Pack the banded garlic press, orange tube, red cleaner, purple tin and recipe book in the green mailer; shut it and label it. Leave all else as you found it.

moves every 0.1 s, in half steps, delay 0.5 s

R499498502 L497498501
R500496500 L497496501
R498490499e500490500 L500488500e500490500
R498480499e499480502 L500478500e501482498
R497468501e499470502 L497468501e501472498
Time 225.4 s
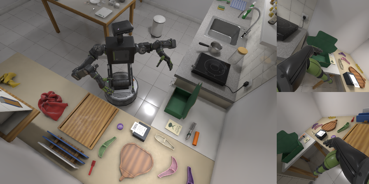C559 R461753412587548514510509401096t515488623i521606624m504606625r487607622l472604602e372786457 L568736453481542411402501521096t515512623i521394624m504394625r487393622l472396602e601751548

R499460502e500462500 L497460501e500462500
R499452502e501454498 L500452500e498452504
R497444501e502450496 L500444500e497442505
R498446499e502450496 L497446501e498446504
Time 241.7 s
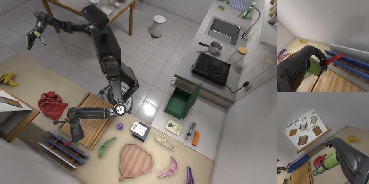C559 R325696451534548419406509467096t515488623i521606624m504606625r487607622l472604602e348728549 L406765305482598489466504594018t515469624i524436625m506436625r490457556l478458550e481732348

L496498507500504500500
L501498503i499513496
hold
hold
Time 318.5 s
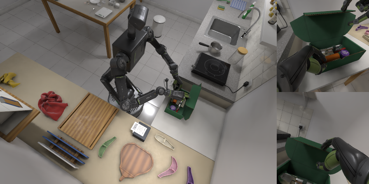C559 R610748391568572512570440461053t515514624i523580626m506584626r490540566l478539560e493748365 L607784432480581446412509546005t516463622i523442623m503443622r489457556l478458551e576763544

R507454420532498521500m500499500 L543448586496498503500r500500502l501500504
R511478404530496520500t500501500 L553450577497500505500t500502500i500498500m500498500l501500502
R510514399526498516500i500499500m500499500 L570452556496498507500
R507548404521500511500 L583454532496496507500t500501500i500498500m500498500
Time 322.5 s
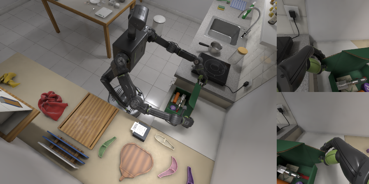C559 R616763350535575557585500448003t515538625i524555626m506556625r490541566l478539559e509736365 L657764431473574439408500540007t515465625i524443626m506443626r490460566l479461560e595743524

Rt503525488i496487494l501500497 Lt502477489i497510494m499510493l501500497
Rr500500497l501500498 Lt503475488i497511494m499511493r500500497
R497496501i497487494r500500497l500500498 L498498504t503476489i497512495m499512493r500500497l501499497
Rl500500498 Lr500500497l501499497
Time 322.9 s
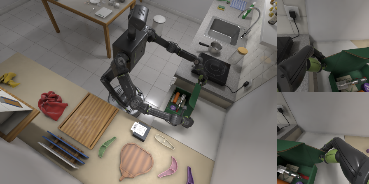C559 R616763350535575557585500448000t515539625i525553626m506554626r490541566l478539559e509736365 L657764431474574439408500540000t515462625i524447626m506447626r490460566l479461560e595742524

Rm499490495r500500497l500500498 Lt503477490
Lt503477490r500500497l500500498
Rr500501497l500501498
Lr500499497l500500498
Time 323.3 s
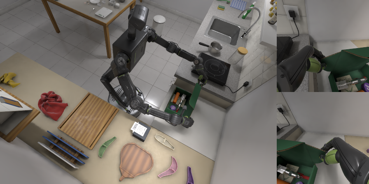C559 R617763350535575557585500448000t515541624i523553626m506553624r490540562l479540556e509736365 L657765430473574439408500540000t515460623i522447625m506447625r490460563l479461557e595743524

Re501492498 L500498504500498500500
R495496502500510500500r500501498l500501498 L497498505500488500500
R492496503500522500500 L495498506500478500500t503477490r500499498l500499499
R489496503498530499500 L492496507500470500500
R488496505498534499500r499501499 L489496508500464500500
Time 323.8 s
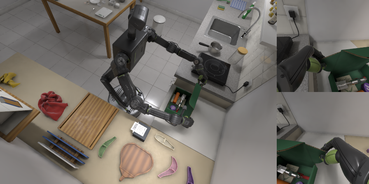C559 R616763350535575557585500448000t515541624i523553625m506553625r490541558l478540553e509736365 L657764430473574439408500540000t515460624i522447625m504448625r490460559l479460553e595743524

R487496507500538500500 L489496508500462500500r499499499l500499499e492514507
R489496508501538498500 L487496507500464500500
R486496511501538498500t503523490i498488495m499488493 L485496508499464502500
R481496515501536498500 L478496507497464501500
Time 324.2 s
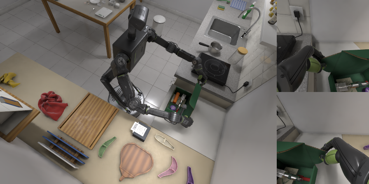C559 R616763351542575552578500437000t515541624i523553625m506554625r490542556l478541551e503737363 L656764431482574435404500527000t514460624i522448625m504447625r490458557l478459552e593745527

R480496521501536498500 L472498506497462501500
R479496527502536496500t505523490i497490496m498486492r500501500 L466498505497462501500i499509496m501515492r500499500
R478496538503536495500 L457498500496464500500
R477496549503536495500e503528520 L449498494495466497500
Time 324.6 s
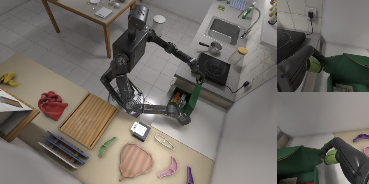C559 R614763352555574539558500418000t514541624i523552625m506555625r490543556l478541551e498740362 L654764432500574433400500500000t513460624i522449625m504446626r490458556l478458551e591749528

R479500559502532492500 L440502485492468498500
R483504568503528490500t508523490i496489495m503486493 L435506478490472497500
R486510570502524488500t507523490i495487494m503488494 L435512473488476496500i497511495e468530458
R486518570503522486500t505523490i495485494m502491496 L437520474488478494500e467530465
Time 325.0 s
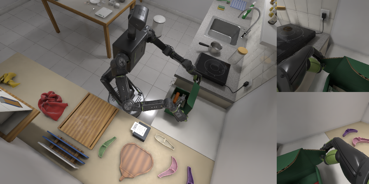C559 R610762356565573523534500406000t512541623i525551625m503556625r490543556l478541551e495745364 L649764433519572434404500472000t512460623i523449625m504445626r490457556l478458551e586756524

R481530562502516483500i496483492m501492496 L440532485486484493500t502476490i497514494m501509495e459534483
R475540552502510479500 L444542496482490491500e454538506
R469548542503502477500i496483493 L450552506481496488500
R470552536503496477500 L454558510481502488500
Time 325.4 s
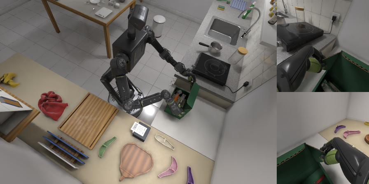C559 R606763365572568509513500401000t514541624i525554626m504552624r490543556l478541551e495751368 L639764431535568435411501453000t515460624i523447626m504449624r490457556l478458551e581761519

R476552528501494480500e450524514 L465556511482506491500
R484546523503494486500t501518493i497486495m499492497 L476548508488506494500t500476489
R493532517504494493500t501506498i500495498m500497499 L485534503494506499500
R501520512t501499500i501501500m500500499
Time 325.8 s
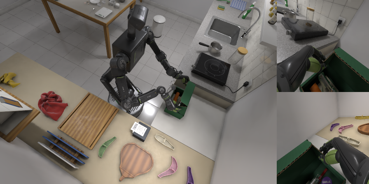C559 R599769374584554499499499400000t517540624i527556626m506553624r490543556l478541551e490762376 L628770430550554432419501441000t516461624i523445626m504449624r490457556l478458551e570770518

R504510509t500497500i501503500m500502499
Rt500495500i500505500m500504500
Rt499486500i500513499m500513500r500498503l500500503
Rt499489500i499513498r500499503l500499503
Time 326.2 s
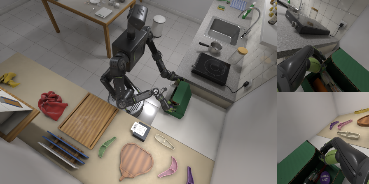C559 R595776376590544498499499400000t516540624i524556627m507555625r490543556l478541551e482766378 L623777433554543427419502441000t515461624i523445626m504447625r490457556l478458551e564774524

Rt499493500i499509497m499509500r500498507l501498506
Ri499500499m499502501r500500504
R479500510t499499500i499496500r500499503l500500503 Lt500476490i497516493
R452502518t499496500i500500501m500503500r500500502l500500502
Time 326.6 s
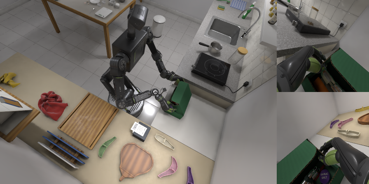C559 R595777377590544500501500400013t517533624i525564627m507560625r490543557l478541551e481766379 L623777433554542427419501441000t515461624i523445626m504448625r490457556l478458551e564775525

R437496492t499494500i500504501m500506500r500500502e443486479
R438482450501498503500t500497500i500502500m500503500r500500502l501499502e436460453
R472478429506496514500t500493500i500506500m500507500r500500502e469444443
R514482430510492528500t500498500i500501500m500502500
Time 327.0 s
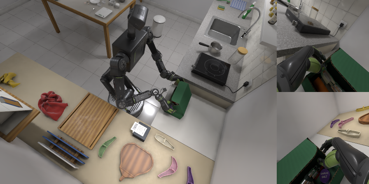C559 R595777378590544501501500400028t516526624i524571625m506568625r490541562l479539557e481766379 L623777433553542427419501441000t515461624i523445626m504448625r490457556l478458551e564775525

R546480441510488532500t500492500i500507500m500507500r500499501
R555480454511486535500t500498500i500502500m500501500
R555478463511486535500t500493500i500507500m500507500
R552476469512484533500t500498500i500502500m500502500
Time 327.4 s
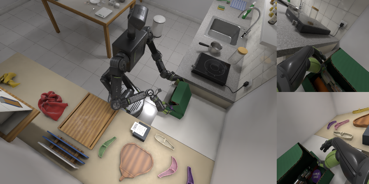C559 R583776371588548503503502400036t515521624i524573625m506573625r490541565l479539559e469760371 L623777433553542427419501441000t515461624i524445626m504448625r490457556l478458551e564775525

R550472474512482533500t500492500i500507500m500508500
R548468482511480531500t500498500i500501500m500501500
R544464489511478531500t500492500i500508500m500507500
R539462495510476528500t500498500i500502500m500501500
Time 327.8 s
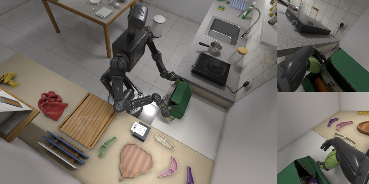C559 R594773360572567516510512401047t515516624i524578625m506578625r490540566l479539560e482750364 L623777433553543427419501441000t515461624i524446626m504448625r490457556l478458551e563775525

R535460507509474525500t500492500i500508500m500508500
R530460516508472524500t500498500i500502500m500502500 Lt499476490i496517493
R527458525506470523500t500492500i500508500m500509500
R524460537505468521500t500497500i500502500m500503500
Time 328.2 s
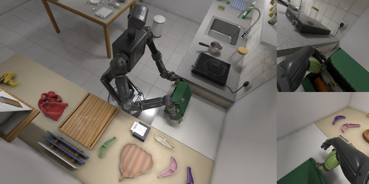C559 R603768356554579529519522404057t515510624i524583625m506583625r490540566l479539560e494743363 L623778433553543427419501441000t515461624i524446626m504448625r490457556l478458551e563775525

R519464550504466518500t500491500i500508500m500509500 Lt497475489i493517492m501509496
R516470560501466516500t500497500i500503500m500503500e549460523
R512476572497466514500t500492500i500508500m500508500
R509480583496464512500t500497500i500503500m500503500 Li491517491m501507496
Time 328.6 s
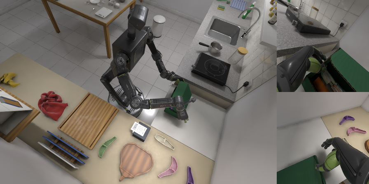C559 R610759360528585545535535413070t515504625i524590626m506590625r490540566l479539560e513731366 L623778433553543427419501441000t516462624i527446626m504449624r490457556l478458551e563775525

R505488595494464511500t500493499i500507499m500507500 L496504495
R503494603491464509500t500498500i500502500m500502500
R499504598490464506500 Li490517492m500505498
R495516583490466506500t500502500i500497500m500498499 Lt497477490m499504498
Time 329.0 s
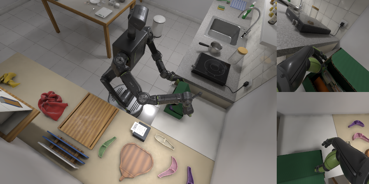C559 R613754370508586550549541423084t515497625i524596626m506596625r490540566l479539560e521724369 L623778433553543427419500441000t517462624i528447626m505449625r490457556l478458551e563775525

R492524554488472505500t500505500i500496500m500496500 L496504498t498489496i495507497m500502499
R490526528488480505500t500505500i500497500m500495500 L496506498t500501500i501500500m500500499
R491518509494488503500t500504500i500496500m500495500 Lt500503500i502498500m500498500
R495508502t500505501i500497500m500497500 Lt500504500i502496499m500495500
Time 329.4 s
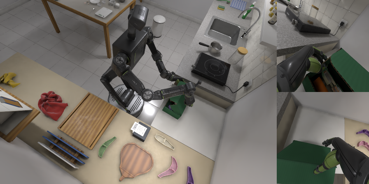C559 R613752393486589543567541438096t515491624i524603625m506602626r490540566l479539560e530722377 L623778432552543427419500442000t517462625i529448625m507449624r490457556l478458551e563775525

Rt500501500i500499500 Lt499512499i501487499m501484500r500501502l500501501
Ri500500499 Lt498510500i497484500m500486501r500502506l501502505
Ri500499500 L498498499500500500500t498506500i497489500r500501504l500501504
Ri500499500 Li496497501r500503504l501502504
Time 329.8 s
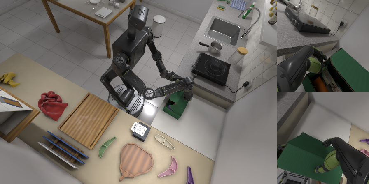C559 R611758400477591534575539446085t515497624i524598626m506597625r490540566l479539560e532724379 L623779432552543426418500442002t518464625i529446625m507448624r490457556l478458551e563775525

Rt500501500 L493498505i497502500r500502504l501502503
L472502519i497502500l501501503e492502520
L461500536t500504500i498496500m500495500e487504538
L479484559r500500502l500500501e494498555
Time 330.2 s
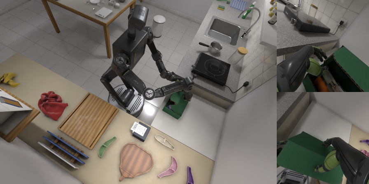C559 R611758400476591534575539447083t515498624i524596625m506596625r490540566l479539560e531724379 L623779432551544426418500443027t516474624i528431625m507434625r490459560l478460555e563775526

R494502503497500496500t500502500m500499500 L501472572t500506500i500494500m500493500r500499502l500500501e504490565
R485512508489500490500 L512472565t500504500l500500501e510484559
R473524513484500483500i500499500 L513478545e510486541
R464532517481500476500m500499500 L507488522
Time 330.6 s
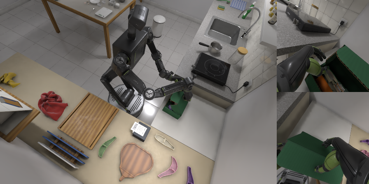C559 R611758400476591534575539447082t515498624i524595625m506596625r490540566l479539560e531724379 L618780436551544426418500443027t515474624i524432625m507432625r490461564l479461558e562775530

R459536517478498473500t500503500 L500494504
R466536514479494471500t500508501i500498500m500496500r500500499l500500499
R475534509478492473500t499509501i500497500m500495500r500500498l500501498e458530481
R482530509478492473500i500497500m500494500r500500497e465522484
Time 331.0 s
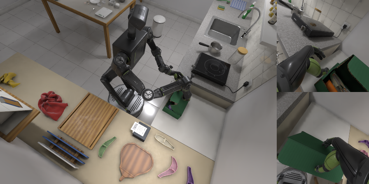C559 R609760401481594529577533445081t515499624i524595625m506595625r490540566l479539560e530726378 L619775448551544426418500443039t515480624i524426625m507426625r490460566l478461559e562774540

R487526507478492473500t498507500i500497500m499494500r500501498l500501498
R492522503481494472500i500497500
R497518501482498470500t498506499m500496500
R499514497480500469500t499507500i500497500m500497500
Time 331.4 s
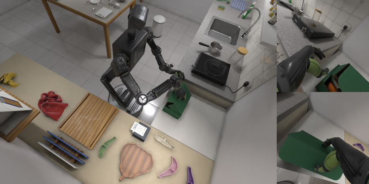C559 R603768404503599512583504444076t517502625i524593625m507595625r490540565l479539559e518736371 L620774449551544426418500443039t515480624i524426625m507425625r490460566l478461559e563773543

R502510496482500470500t499508500i500497500m500497500
R503508495485500477500t499509500i500496500m500497500
R503506495490500484500t499509500m500497500
R501504498496500491500t500508500i500497500m500497500
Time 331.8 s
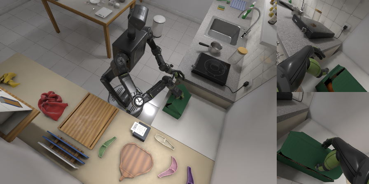C559 R602772404524597497583478448069t516505625i524590625m506589625r490541562l478540557e511741369 L620774449551544426418500443039t515480624i524426625m507425625r490460566l478461559e563773542

Rt500508500i500497500m500497500
Rt500508500m500497500
R501500498t500508499i500498500
Rt500509499i500498500m500498500
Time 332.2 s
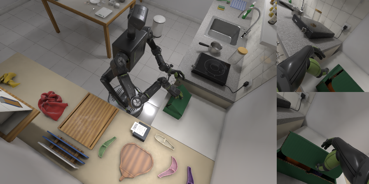C559 R603773403540591487578460452062t515509624i524586625m506585625r490541563l478540557e508745370 L620774449551544426418500443039t515480624i524426625m507425625r490460566l478461559e563773542

Ri500498500m500498500
Rt500509500i500497500m500497500
Ri500497500
R501502498499500497500t500509500m500497500
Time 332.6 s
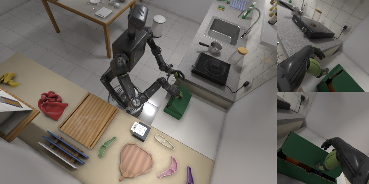C559 R603773404541590487577458452057t515510625i524583625m506582625r490541563l478540557e507745370 L620774449551544426418500443039t515480624i524426625m507425625r490460566l478461559e563773542

R497510501496500491500t500509499i500498500
R494520503491500486500
R491530504488500480500e483522507
R491532504487500477500t500508499i500498499m500496499
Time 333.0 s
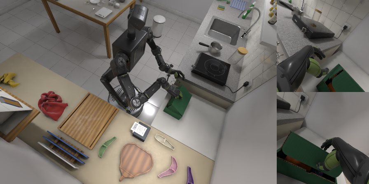C559 R603773404541590487577458452052t515513624i524581625m506580625r490541563l478540557e507745370 L620774449551544426418500443039t515480624i524426625m507425625r490460566l478461559e563773542

R492530503490500481500i500497499
R495522502493500487500i500497500
R497512501
R500504500499500497500t501508499r500500499
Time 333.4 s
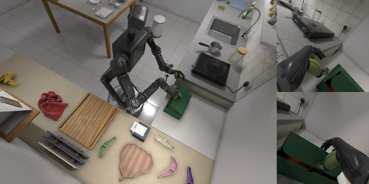C559 R602776404549585482573448455049t515515624i524579625m506579625r490541562l478540557e505749371 L620774449551544426418500443039t515480624i524426625m507425625r490460566l478461559e563773542

R501502498m500496500l501500499
hold
Rt501507500
R498502499504500505500t500503500i500499500m500498500
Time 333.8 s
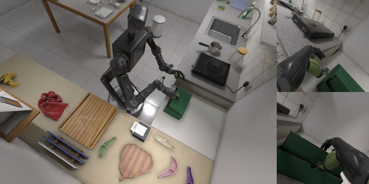C559 R601780405557579477568439458047t515516624i524578625m506579625r490541562l478540557e502752372 L620774449551544426418500443039t515480624i524426625m507425625r490460566l478461559e563773542

R493504501510498512500t499500500i499500500m500500499l500500501
R488508501515496519500t500498500i500502500m500502500
R486510502518494525500t500500499i500499500m500499500
R482514504518496525500t500498500i500501500m500501500
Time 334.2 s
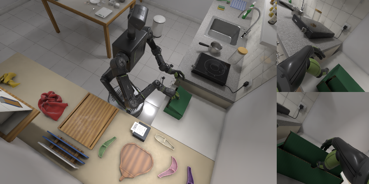C559 R601780405558579477567439458047t515516624i524578625m506579625r490541561l479540556e502753372 L620774449551544426418500443039t515480624i524426625m507425625r490460566l478461559e563773542

R482518509515498523500t500494500i500504500m500503500r500500501e506486492
R485520508510500519500t500493501i500507500m499504500r500500502l500500501
R491520504507500513500t500499500i500501500r500499504l500499503
R497520501t500507500i500496500m500496500
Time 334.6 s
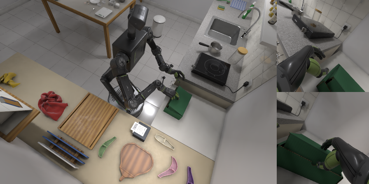C559 R599782405548587487575452455051t515515624i524580625m506582625r490541561l479540557e501750370 L620774449551544426418500443039t515480624i524426625m507425625r490460566l478461559e563773542

R504518497497500496500t501513499i500492500m500492499r500500501l501500500
R507512495494500490500t501512499r500501498l501501498
R507506495493500487500t501510499i499495500m499493500r500500497l501500497
R506502497493500487500t500509498i499494499m499492499r500500497l500500498
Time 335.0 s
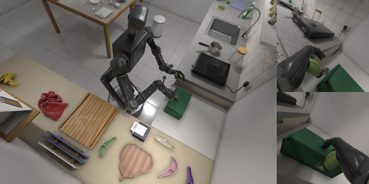C559 R596786407536593494581465453062t515510625i524585625m507589625r490541563l478540557e502749369 L620774449551544426418500443039t515480624i524426625m507425625r490460566l478461559e563773542

R504500497495500488500t500506499m500494500l500500498
R504500497496500491500t500503500i500498500m500496500
Rt500503500i500499500m500497500l501500500
Rr500500501l500500501
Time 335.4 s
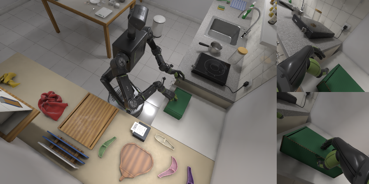C559 R598789406541591492579460454043t516522624i524577626m507583624r490541563l479540557e501751370 L620774449551544426418500443039t515480624i524426625m507425625r490460566l478461559e563773542

Rt500504500i500498500m500497500
hold
R499494502t500503500i501500500r500500501
R496486503t500499500i501501500m500497500r500500502l500500501
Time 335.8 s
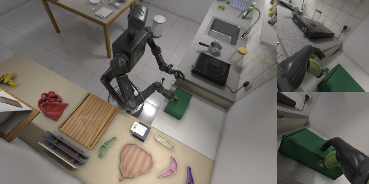C559 R598789406546588489577455455037t516524624i523572625m506579625r490541562l479540556e500752371 L620774449551544426418500443039t515480624i524426625m507425625r490460566l478461559e563773542

R494470503t499493500i501506500m500500501l500500502
R494454503t499491500i500506500r500500502e507480490
R494452503m500502500r500500502
R494458503l501500501
R495472502
hold
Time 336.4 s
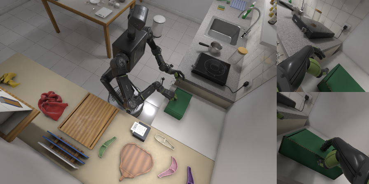C559 R598786406546588489577455455037t515522624i524573625m506576625r490540564l478540557e499752370 L620774449551544426418500443039t515480624i524426625m507425625r490460566l478461559e563773542

Rl500499501
hold
R499498502
hold
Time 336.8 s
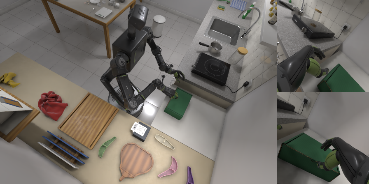C559 R597778407546588489577454455047t514515624i524578625m506578625r490540566l479540559e500749369 L620774449551544426418500443039t515480624i524426625m507425625r490460566l478461559e563773542

hold
B499499497
B495495489
B491490477
B486486465
B482482454
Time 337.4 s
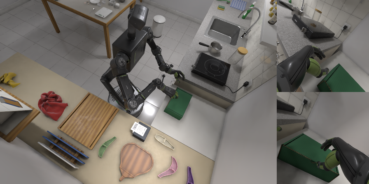C559 R597778407546588489577454455048t514515624i524578625m506578625r490540566l479539560e501748368 L620774449551544426418500443039t515480624i524426625m507425625r490460566l478461559e563773542

B478478445
B475475437
B471472431
B469471426
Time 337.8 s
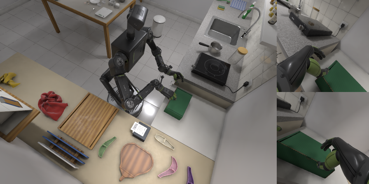C559 R588778399545588486574455451048t514515624i524578625m506578625r490540566l479539560e489748366 L613774440546544423414499448039t515480624i524426625m507425625r490460566l478461559e562773536

B468470422
B468469420
B468469422
B469471424
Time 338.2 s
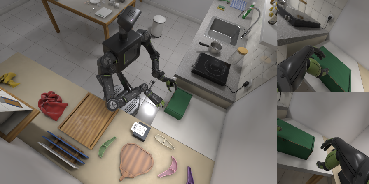C559 R561778381542588479565454440048t514515624i524578625m506578625r490540566l479539560e464748365 L593774418534544417407500462039t515480624i524426625m507425625r490460566l478461559e558773524

B470472428
B473474433
B476477441
B480480450
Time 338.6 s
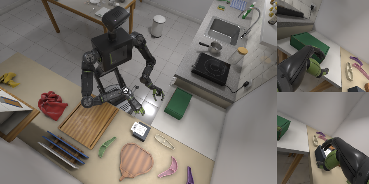C559 R511778362536588469548454425048t514515624i524578625m506578625r490540566l479539560e408748372 L551774389511544411401500487039t515480624i524426625m507425625r490460566l478461559e544773498

B484483460
B488488470
B493493481
hold
